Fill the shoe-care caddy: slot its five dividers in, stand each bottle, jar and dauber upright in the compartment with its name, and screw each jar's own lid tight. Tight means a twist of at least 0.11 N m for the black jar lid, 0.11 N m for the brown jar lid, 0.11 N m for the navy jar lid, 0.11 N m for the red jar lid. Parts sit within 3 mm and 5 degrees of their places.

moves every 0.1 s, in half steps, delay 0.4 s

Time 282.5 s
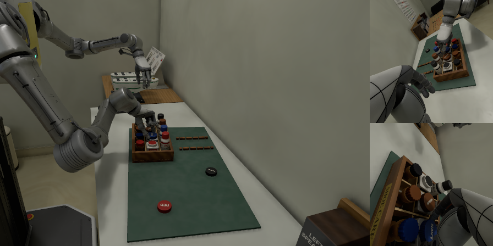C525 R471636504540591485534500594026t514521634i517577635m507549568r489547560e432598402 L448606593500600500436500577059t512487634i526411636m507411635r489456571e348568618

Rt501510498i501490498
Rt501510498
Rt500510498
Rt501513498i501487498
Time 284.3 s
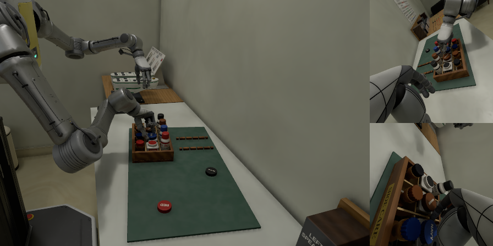C525 R471637504540591486534500594033t513517634i516583636m507549567r489547560e432598401 L448606593500600500436500577059t512487634i526411636m507411635r489456571e348568618

R568444458m500500503r500500503
R588468444500504500500
R594482440500506500500m500500501
R593490442500506500500
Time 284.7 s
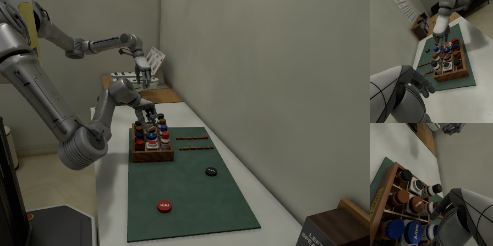C525 R473622503540591486534500594032t513518634i516584636m507547578r489544569e439592400 L448606593500600500436500577059t512487634i526411636m507411635r489456571e348568618

R595494443500506500500
R595498443502508501500
R595500441501510498500
R594506440501510498500
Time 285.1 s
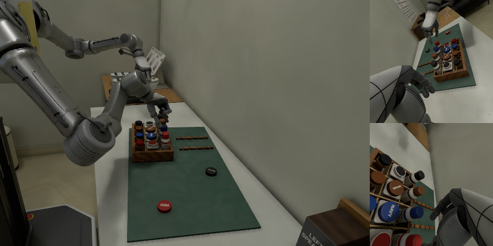C525 R491616492539591484537500593032t513518634i516584636m507547580r489544571e444583391 L448606592500600500436500577059t512487634i526411636m507411635r489456571e348568617

R593512442501508498500
R590524443500508500500
R585538447500506500500
R576556453501506498500
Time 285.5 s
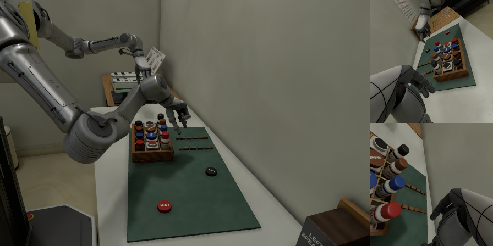C525 R511616481538591482542500591032t513518634i516584636m507547580r489544571e447577386 L448605593500600500436500577059t512487634i526411636m507411635r489456571e348568617

R566570458
R547584470501504498500
R528588480
R512576490
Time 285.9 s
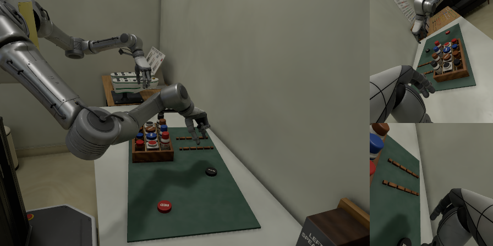C525 R529622469537591480547501588032t513518634i516584636m507547580r489544571e449574386 L448605592500600500436500577059t512487634i526411636m507411635r489456571e348568618

R504556495
R497530501
R496510501
hold
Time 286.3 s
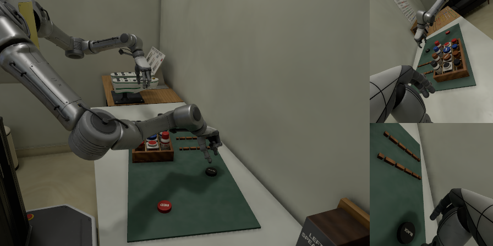C525 R538637464536591480549500587032t513518634i516584636m507547580r489544571e448578390 L448605592500600500436500577059t512487634i526411636m507411635r489456571e348568618

hold
hold
hold
R500506500
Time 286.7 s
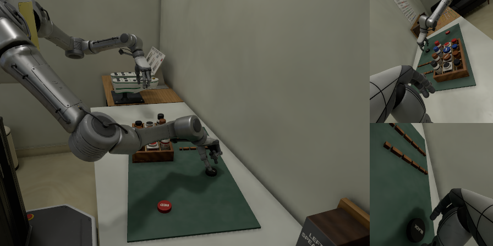C525 R539645464537591480549500587032t513518634i516584636m507547580r489544571e447581393 L448605592500600500436500577059t512487634i526411636m507411635r489456571e348568618

R499516502
R499524502
R498524499
R498522499
R498516499
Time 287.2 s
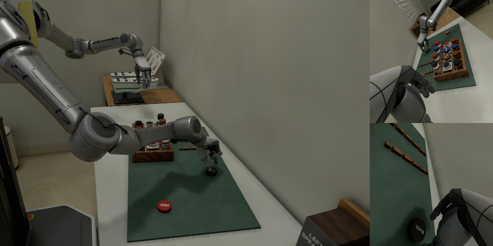C525 R539646464537591480549500587032t513518634i516584636m507547580r489544571e447581393 L448605592500600500436500577059t512487634i526411636m507411635r489456571e348568618

R498508499
hold
hold
hold
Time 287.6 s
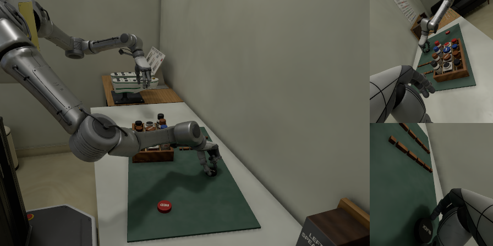C525 R539652464537591479549500587032t513518634i516584636m507547580r489544571e446584396 L448605592500600500436500577059t512487634i526411636m507411635r489456571e348568618

R499500497t501503500i500496500
Rt501504500i500495500
R498500499i500495500
Rt501503501i500494500
Rt500502500i500496499
Rt500507499i501492498m500500498r500500498
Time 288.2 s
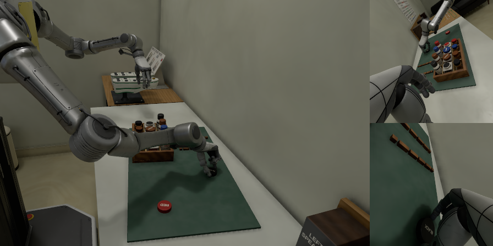C525 R539652464537591480549500587029t513519634i516582636m507547580r489544571e446584396 L448605592500600500436500577059t512487634i526411636m507411635r489456571e348568618

Rt501513497i502487497m500500496r500500497
Rt501515497r500500497
Rt501515497i501486497m500500497r500500497
Rt501514498m500500497r500500497
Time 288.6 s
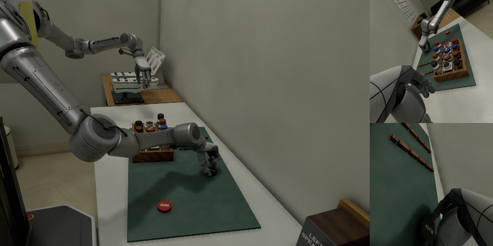C525 R539652464537591480549500587027t514520634i516579635m507547580r489544571e446584396 L448605593500600500436500577059t512487634i526411636m507411635r489456571e348568618

Rt501514498m500500497r500500497
R499496497t501514498m500500497r500501497
R499482497t501514498i502486498m500500497r500501497
R498462499t501514497m500500497r500501497
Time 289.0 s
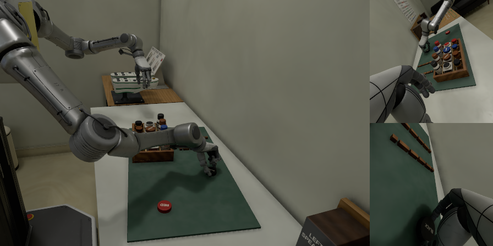C525 R539652464537591480549500587024t514522634i517578635m507547576r489544568e446584396 L448605592500600500436500577059t512487634i526411636m507411635r489456571e348568618

R492434504500498500500t501514497m500500497r500501497e517470476
R486414510500494500500t500512498i501489498m500501497e522460469
R473406522500488500500t500510498i501490498r500501499e522456468
R458408536500480500500t500512498i501488498m500501499
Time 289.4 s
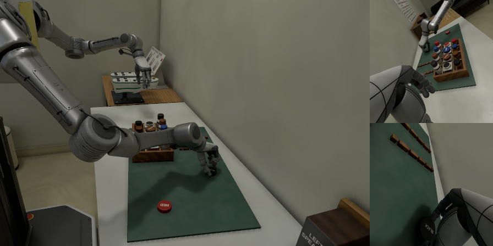C525 R539651464537591479549500587025t514522634i516578635m507547572r489545564e446583396 L448606592500600500436500577059t512487634i526411636m507411635r489456571e348568618

R444420550499472502500t500513497i501487497
R434434559499468502500t500514497i501486497
R425450567499462502500t501514497
R419462571501454503500t501514497
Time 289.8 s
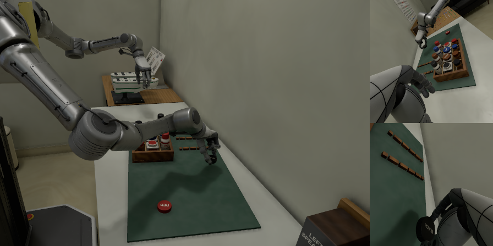C525 R537636467538590481545499589025t514522634i517578636m507548568r489546561e449577389 L448605592500600500436500577059t512487634i526411636m507411635r489456571e348568618

R417474572501448503500t500514497
R417480572501442503500t500514497
R419488573499438502500t500514497
R419494573499438502500t500514497
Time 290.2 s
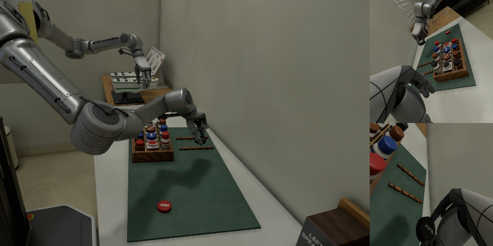C525 R522621481542590491520500598025t514522634i516578635m507548568r489546561e453568385 L448605592500600500436500577059t512487634i526411636m507411635r489456571e348568618

R418496575501438503500t500514497
R418498575501440503500t500514497
R418498575501444503500t500514497
R416498576501450503500t500514498
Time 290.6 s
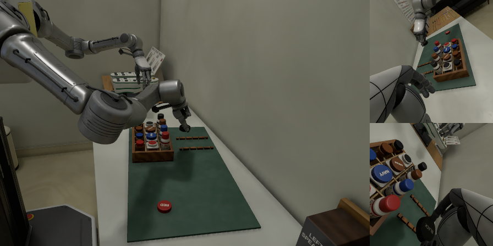C525 R506618496542590508480501598025t514522634i516578635m507548568r489546561e459560389 L448605592500600500436500577059t512487634i526411636m507411635r489456571e348568618

R417498577501456503500t500514498
R417498577500462500500t500514497
R417504577500468500500t500514497
R421512572499474502500t500514497
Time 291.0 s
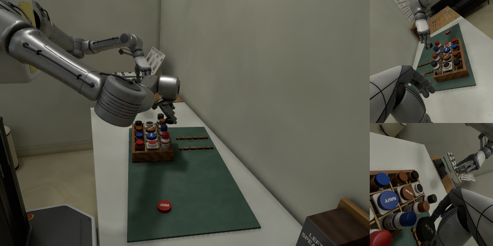C525 R491618511536590522446501584025t514522633i516578635m507548568r489546561e464555397 L448605593500600500436500577059t512487634i526411636m507411635r489456571e348568618

R443540552499484502500t500514497
R467566528502492501500t499514497
R487568508502496501500t499514497
R494550498t499514497
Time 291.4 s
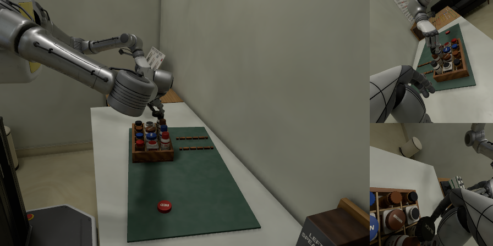C525 R475618527529590532425501566025t514522634i516578635m507548568r489546561e468556411 L448606593500600500436500577059t512487634i526411636m507411635r489456571e348568618

R499524497t499514497
Rt499514497
Rt499514497
Rt499514497
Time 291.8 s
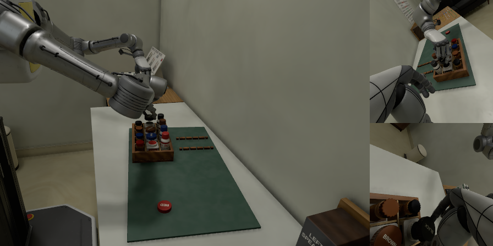C525 R466629535525591534420500560025t514522634i516578635m507548568r489546561e465563421 L448606593500600500436500577059t512487634i526411636m507411635r489456571e348568618

Rt499514497
R499502502t499514497
R500506506t499514497
R500508506t499514497
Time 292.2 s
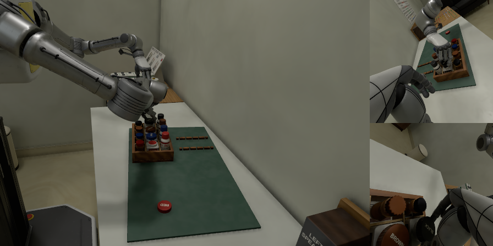C525 R466633535525591534420500560025t514522633i516578635m507548568r489546561e464565421 L448606593500600500436500577059t512487634i526411636m507411635r489456571e348568618

R499506502t499514497
R499506497t499514497
R497506497t498514497
R497504497t498514497
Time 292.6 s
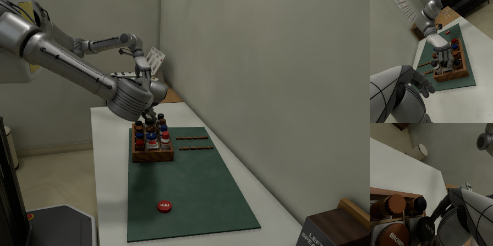C525 R467634536525591534420500560025t514522633i516578635m507548568r489546561e464565423 L448606593500600500436500577059t512487634i526411636m507411635r489456571e348568618

R499504497t498514497
Rt498514497
Rt498514497
Rt498514498
